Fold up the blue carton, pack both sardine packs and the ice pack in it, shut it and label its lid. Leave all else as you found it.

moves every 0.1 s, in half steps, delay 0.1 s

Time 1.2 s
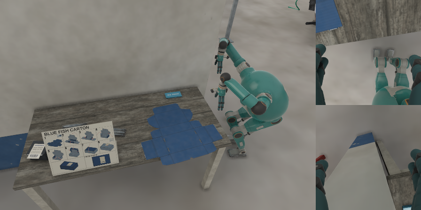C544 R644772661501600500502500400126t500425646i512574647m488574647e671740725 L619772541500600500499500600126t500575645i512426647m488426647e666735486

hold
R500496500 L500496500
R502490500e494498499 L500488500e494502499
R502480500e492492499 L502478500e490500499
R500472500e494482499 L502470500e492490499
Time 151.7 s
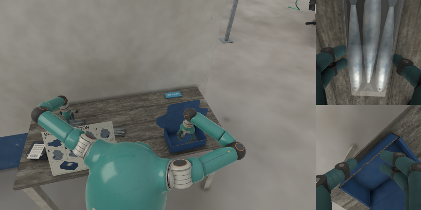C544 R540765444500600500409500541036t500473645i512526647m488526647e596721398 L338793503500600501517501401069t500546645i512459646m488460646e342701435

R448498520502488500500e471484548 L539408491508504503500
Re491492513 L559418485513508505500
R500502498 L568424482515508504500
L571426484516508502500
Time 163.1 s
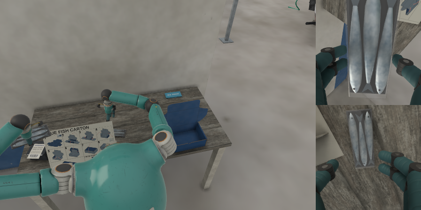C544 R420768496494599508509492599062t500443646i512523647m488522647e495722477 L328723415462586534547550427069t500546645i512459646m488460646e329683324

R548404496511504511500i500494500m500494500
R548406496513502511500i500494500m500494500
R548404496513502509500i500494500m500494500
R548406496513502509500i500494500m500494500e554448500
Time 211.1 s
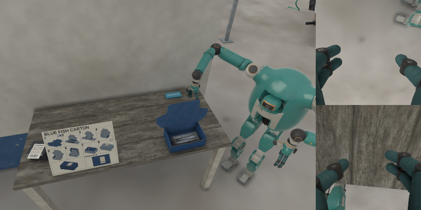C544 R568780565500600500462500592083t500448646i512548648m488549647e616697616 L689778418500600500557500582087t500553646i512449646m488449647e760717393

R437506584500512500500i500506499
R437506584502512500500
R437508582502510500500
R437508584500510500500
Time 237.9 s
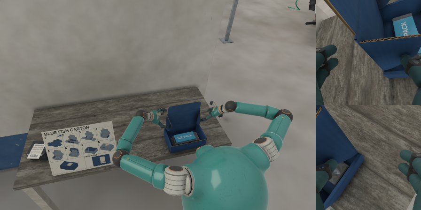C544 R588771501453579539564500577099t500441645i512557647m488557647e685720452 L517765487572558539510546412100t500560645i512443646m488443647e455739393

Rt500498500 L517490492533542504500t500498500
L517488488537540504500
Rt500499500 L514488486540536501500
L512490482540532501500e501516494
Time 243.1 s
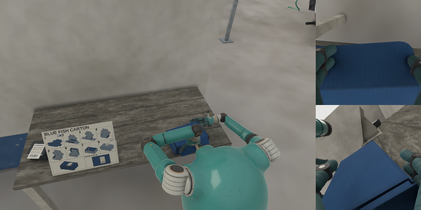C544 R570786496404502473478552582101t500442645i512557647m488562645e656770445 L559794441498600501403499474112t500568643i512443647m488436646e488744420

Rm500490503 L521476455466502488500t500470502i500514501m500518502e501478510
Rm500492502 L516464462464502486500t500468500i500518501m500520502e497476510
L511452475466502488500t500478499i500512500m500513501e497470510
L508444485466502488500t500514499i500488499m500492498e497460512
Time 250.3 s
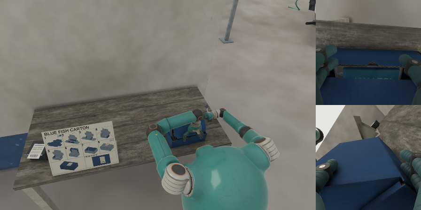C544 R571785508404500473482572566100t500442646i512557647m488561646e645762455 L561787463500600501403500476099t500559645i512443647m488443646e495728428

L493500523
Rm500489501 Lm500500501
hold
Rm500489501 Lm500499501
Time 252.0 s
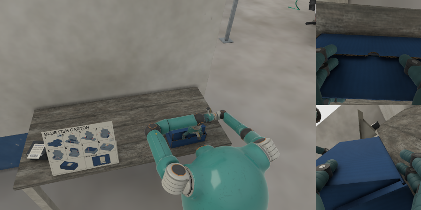C544 R572788505404500473476543587096t500442645i512557647m488554647e648765452 L561788464495598519403500476099t500559645i512443647m488442646e493726427

Rm500501500
Rm500501500
Rm500501500
Rt500499500m500501500 L500498496
R502508496510500503500 L495496478498500498500
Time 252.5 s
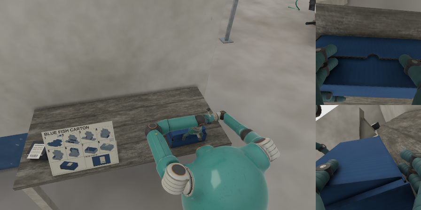C544 R572788505404500473475542588097t500443645i512557647m488556646e648765452 L561788464495598520403500475099t500559645i512443647m488442646e493726427

R503512492519500506500m500501500 L489492461496500498500
R503514492523500505500t500499500m500501500 L481486460494498499500
R501512492523500505500t500498500m500501500 L476482465494500499500m500501500
R501510494521500508500 L468480471496500498500
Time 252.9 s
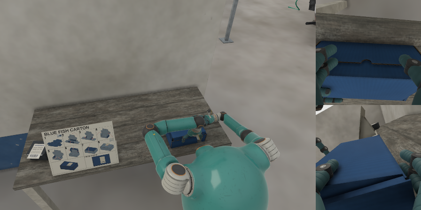C544 R572790503404501473474527593097t500442646i512557647m488557647e648767451 L557785456496599516403500475099t500559645i512443647m488442646e487726425

R501512494521500508500 L463478476496500498500
R502512496521500506500 L459476479
R502512496521500506500 L463478480496500500500
L478486486
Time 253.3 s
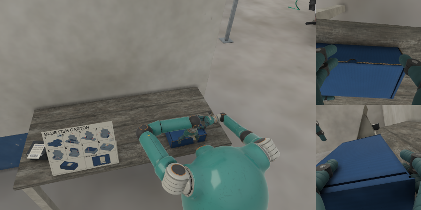C544 R572792503404500473473514595098t500441646i512557647m488557647e647768450 L550780451497599515403500475099t500559645i512443647m488443646e479723421

R502508498 L494496497
R502492504498500500500
R503472510494500499500
R502454516492502499500
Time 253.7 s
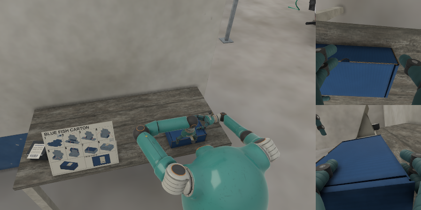C544 R573791503404501472473514595099t500441646i512557647m488557647e648767451 L548779450496599513403500475099t500559645i512443647m488443646e478723421

R502452516492502499500
R501472508494500501500
Rt500501500
hold
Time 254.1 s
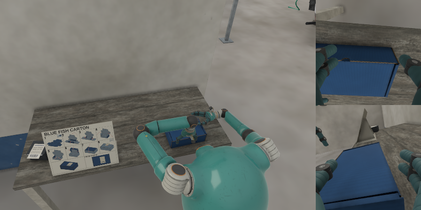C544 R573783505404500473473519595099t500441646i512557647m488557647e650765452 L548779450496599514403500475099t500559645i512443647m488443646e478723421

R500500500
R506496501500500498500t500505500i500496500m500496500 Lt500496500i500503500m500505500
R530478502503500490500t500512500i500488500m500488500e542484499 Lt500488500i500511500m500513500
R556462499506502479500i500488500m500488500e576472493
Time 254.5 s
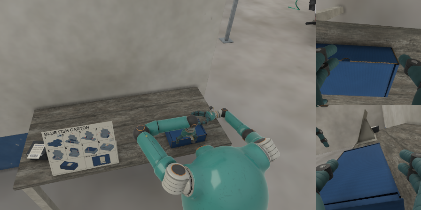C544 R577779506404506473475519595085t500449646i512551647m488550647e653764452 L548779450496599513403500475086t500552645i512449647m488450646e478723421

R555468486508502469500t500509500i500488500m500488500e591466485 Lt500491500i500511500m500513500
R539484471509500459500i500488500m500488500 Lt500495500i500511500m500512500
R530496464511500452500t500504500i500488500m500488500 Lt500496500i500511500m500512500
R526494465513502452500t500505500i500488500m500488500 Lt500495500i500512500m500512500
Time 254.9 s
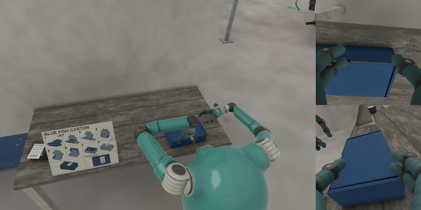C544 R585777500409533475481519596067t500455646i512538647m488538647e672755449 L548779450496599513403500475067t500546645i512460647m488462646e478723421

R524498463513502454500t500507500i500488500m500488500 Lt500493500i500512500m500512500
R524496463513500454500t500510500i500488500m500488500 Lt500490500i500512500m500512500
R522496465511500452500t500512500i500489500m500489500 Lt500488500i500513500m500510500
R520496463511500452500t500512500i500495500m500495500 Lt500488500i500506500m500505500
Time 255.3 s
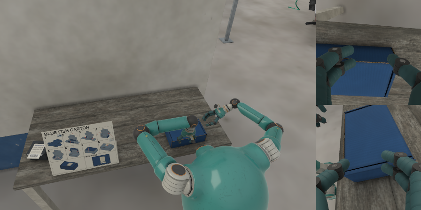C544 R591777491429568481489515598040t500467646i512524647m488524647e683742448 L548779450496599514403500475041t500534646i512475647m488477647e478723421

R520498463513500452500t500512500i500496500m500496500 Lt500488500i500506500m500503500
R520498463513502452500t500503499i500497499m500497499 Lt500497499i500503499m500503499
R520498461511502452500t500509497i500490498m500490498 Lt500491497i500510497m500509498
R520498461511500452500t500502500i500499500m500499500 Lt500498500i500501500m500500501
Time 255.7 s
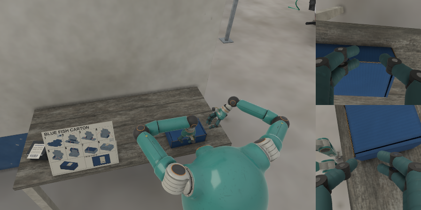C544 R596777484454588488493510599029t500474645i512520646m488520646e685730450 L548779450496599514403500475029t500526645i512480646m488480646e478723421

R520498463511500452500t500510498i500495499m500495499 Lt500490498i500506498m500505499
R520500463511502452500t500500501i500504501m500504501 Lt500501501i500496501m500496501
R520500461511502452500t500500501 Lt500500501i500497501
R516500464511502456500
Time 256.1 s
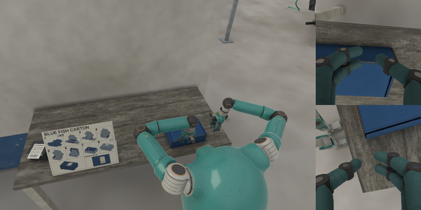C544 R601778476488599497497503600023t500479645i512519646m488519646e679725456 L548779450496599513403500475024t500522644i512481646m488480646e478723421

R510500479507500471500
R503500494
hold
R500500500500500500500
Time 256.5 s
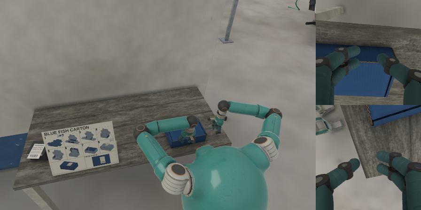C544 R603778473500600500497500600026t500478645i512521646m488521646e675725459 L548779450496599514403500475026t500522645i512479647m488479646e478723421

hold
hold
B500501500
B500503500
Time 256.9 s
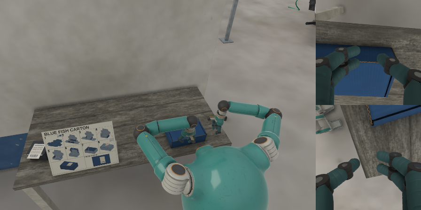C544 R603778473500600500497500600026t500478645i512521646m488521646e675725459 L548779450496599514403500475026t500522645i512479647m488479646e478723421

B500505500
B499507499
B499509499
B499511499
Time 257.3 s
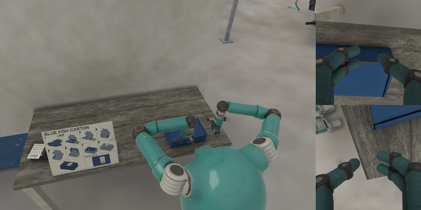C544 R600778472500600500497500600026t500478645i512521646m488521646e672725457 L545779449496599513403500475026t500522645i512479647m488479646e475723420

B499512499
B499514499
B499516499
B499518499
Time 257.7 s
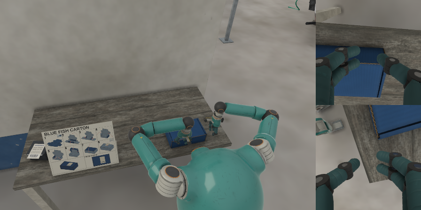C544 R595778469500600500497500600026t500478645i512521646m488521646e667725455 L540779447496599513403500475026t500522645i512479647m488479646e470723418

B499520499
B499522499
B499523498
B498525498
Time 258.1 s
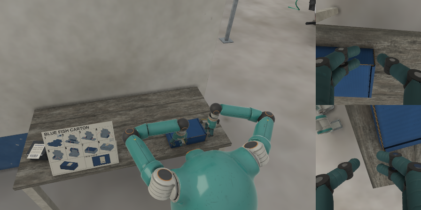C544 R587778466500600500498500600026t500478645i512521646m488521646e659725451 L532779443496599514403500476026t500522645i512479647m488479646e461723415

B498527498
B498528498
B498529498
B498530498
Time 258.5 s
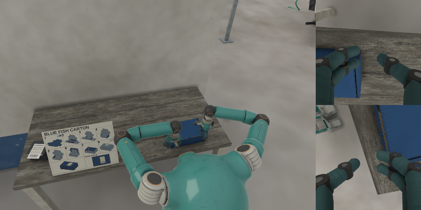C544 R576778461500600500498500600026t500478645i512521646m488521646e648725445 L521779439496599514403500476026t500522645i512479647m488479646e451723410

B498532498
B498533498
B498534498
B498536497
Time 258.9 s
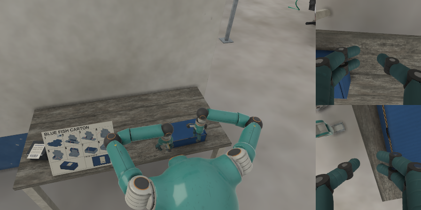C544 R564778455500600500499500600026t500478645i512521646m488521646e636725439 L508779433497599514403500477026t500522645i512479647m488479646e438723406

B497537497
B497537497
B498537498
B498538498
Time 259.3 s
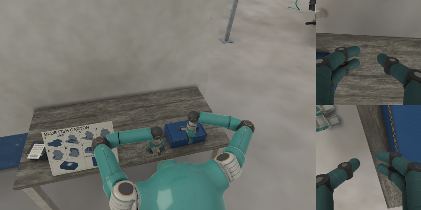C544 R548778448500600500500500600026t500478645i512521646m488521646e621725432 L492779427497599514402500478026t500522645i512479647m488479646e423723400

B497539497
B497540497
B498540497
B498540497
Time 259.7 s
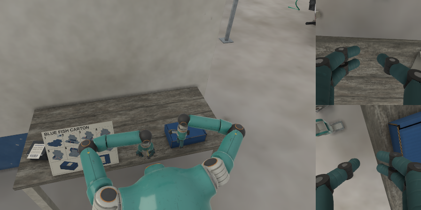C544 R534778442500600500501500600026t500478645i512521646m488521646e606725425 L478779421497599514402500479026t500522645i512479647m488479646e407723395

B497540497
B497541498
B497541498
B497541497
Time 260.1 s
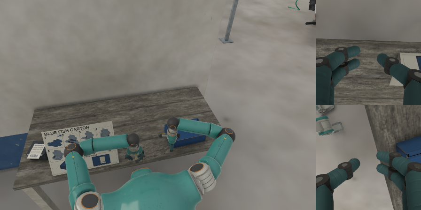C544 R518778435500600500502500600026t500478645i512521646m488521646e590725418 L462779415497599514402500479026t500522645i512479647m488479646e391723389

B498540497
B498540497
B498540497
B497539497
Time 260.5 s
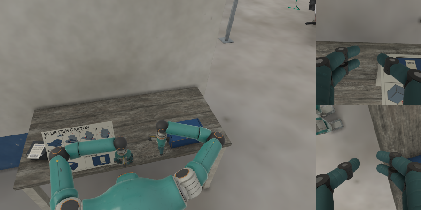C544 R503778429500600500502500600026t500478645i512521646m488521646e574725411 L447779409497599514402500480026t500522645i512479647m488479646e375723384

B497538498
B497538498
B498537497
B498536497
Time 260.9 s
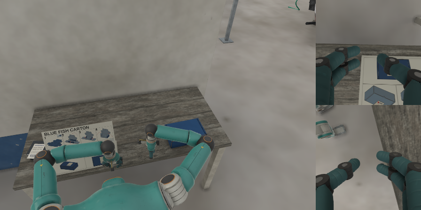C544 R488778423500600500503500600026t500478645i512521646m488521646e559725404 L432779403497599514402500481026t500522645i512479647m488479646e360723379

B498535498
B498534498
B498534497
B498532497
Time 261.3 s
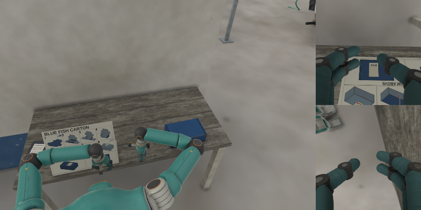C544 R475778417500600500504500600026t500478645i512521646m488521646e546725398 L418779399497599514402500482026t500522645i512479647m488479646e346723374

B498531498
B498530498
B498528498
B498526498
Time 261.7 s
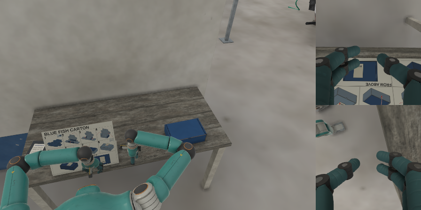C544 R463778413500600500505500600026t500478645i512521646m488521646e534725393 L406779394497599514402500482026t500522645i512479647m488479646e334723371

B498525499
B498524499
B499522498
B499520498
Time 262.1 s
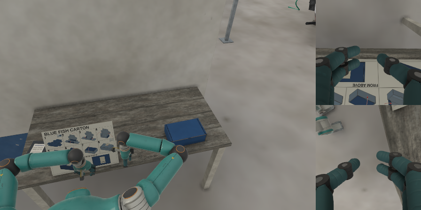C544 R453778409500600500505500600026t500478645i512521646m488521646e524725389 L397779391497599514401500483026t500522645i512479647m488479646e325723368

B499518499
B499517499
B499515499
B499513499
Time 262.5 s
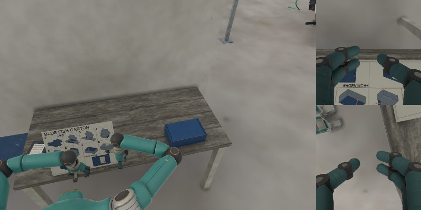C544 R447778407500600500505500600026t500478645i512521646m488521646e518725386 L390779389498599514401500483026t500522645i512479647m488479646e318723366

B499511499
B499509499
B499507500
B500505500
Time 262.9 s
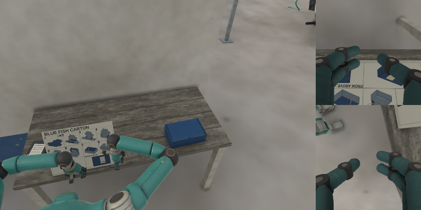C544 R443778405500600500506500600026t500478645i512521646m488521646e514725385 L386779387498599514401500483026t500522645i512479647m488479646e314723364

B500503500
hold
hold
hold
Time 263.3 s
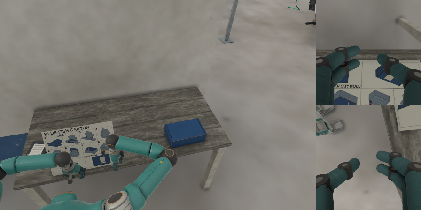C544 R442778405500600500506500600026t500478645i512521646m488521646e513725385 L386779387498599514401500483026t500522645i512479647m488479646e313723364

L456484499511488491500
L411468498522476479500
L391462495525472475500
L393464494525472477500
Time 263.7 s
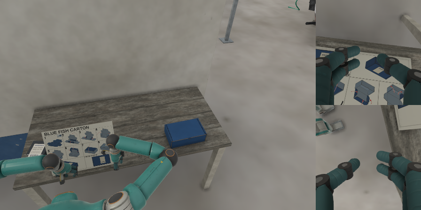C544 R442778405500600500506500600026t500478645i512521646m488521646e513725384 L371774387507596527406515471026t500522645i512479647m488479646e295721352

L395462496525472477500
L397462496523472477500
L395464496523470477500
L397464496526472479500
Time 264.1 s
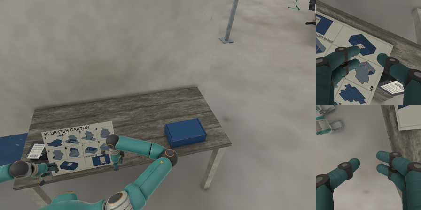C544 R442778405500600500506500600026t500478645i512521646m488521646e513725384 L348765387515587546419537456026t500522645i512479647m488479646e274717323

L397464496526472479500
L397464496525472477500
L397464496525472477500
L397464498525472477500
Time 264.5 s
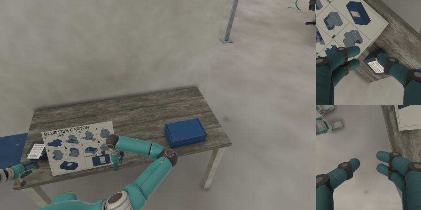C544 R442778405500600500506500600026t500478645i512521646m488521646e513725384 L326757386517574565438559449026t500522645i512479647m488479646e268702292

L400472504525472475500
L408484509525472475500
L436516520522474477500
L465548530518476478500
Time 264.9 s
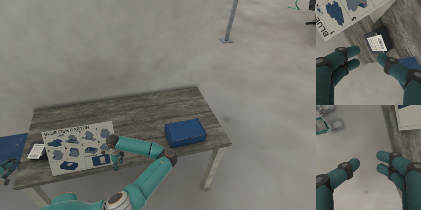C544 R442778405500600500506500600026t500478645i512521646m488521646e513725384 L307755389513558580461577450026t500522645i512479647m488479646e272691279

L477566541515476476500
L480578551517474474500
L480586555517472474500
L480592557517470474500
